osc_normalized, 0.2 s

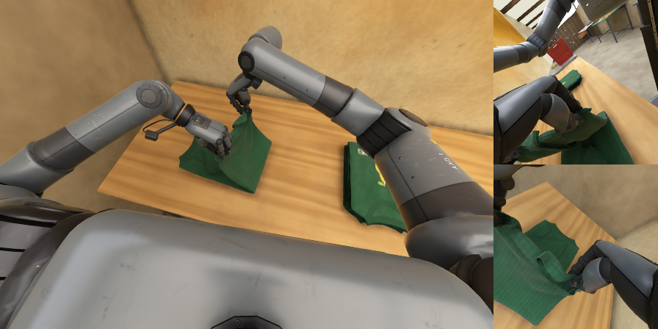R 568 96 232, -3 -22 -97, 15 96 -22, 0, tips 14 38 124, 24 53 126, 6 57 127, -13 48 121. L 371 132 232, -4 -24 -97, 14 96 -24, 3, tips 15 -32 124, 24 -51 125, 6 -53 127, -13 -49 121. Base. Head 9 62. Camera 114 10 672, 46 7 -88, 16 -99 0

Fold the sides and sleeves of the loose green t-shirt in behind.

[-0.029, -0.111, 0.000, 0.000, 0.012, -0.052, 1.00, 0.000, 0.000, 0.000, 0.000, 0.000, 0.000, 0.000, 0.000, 0.000, 0.000, 0.000, 0.000, -0.015, -0.076, -0.002, 0.002, 0.001, -0.052, 1.00, 0.000, 0.000, 0.000, 0.000, 0.000, 0.000, 0.000, 0.000, 0.000, 0.000, 0.000, 0.000, 0.040, 0.001, 0.054, 0.000, 0.000]
